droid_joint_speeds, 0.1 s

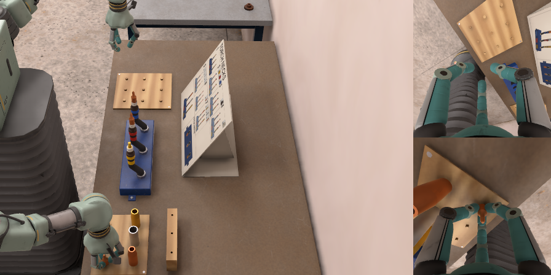R joints 87 71 -111 108 -122 80 12, 406 -413 27, 0 0 -100, -100 -8 0, 12, tips 0 -14 146, 12 7 146, -12 6 146. L joints 108 64 -95 117 -118 118 14, 413 327 245, 0 0 -100, 100 0 0, 35, tips 0 26 146, 22 -13 146, -22 -13 146. Torso joints 329. Base. Camera 627 -1221 1375, 5 69 -72, 100 -3 3

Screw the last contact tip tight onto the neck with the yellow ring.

[0.25, 0.02, 0.04, 0.11, 0.04, 0.31, -0.27, 1.00, 0.000, 0.000, 0.000, 0.000, 0.000, 0.000, 0.012, -0.011, -0.002, 0.00, 0.00, 0.00, 0.00, 0.00, 0.00, 0.00, 0.75, 0.000, 0.000, 0.000, 0.000, 0.000, 0.000, 0.000, 0.000, 0.000, 0.000, 0.000, 0.000, 0.00]
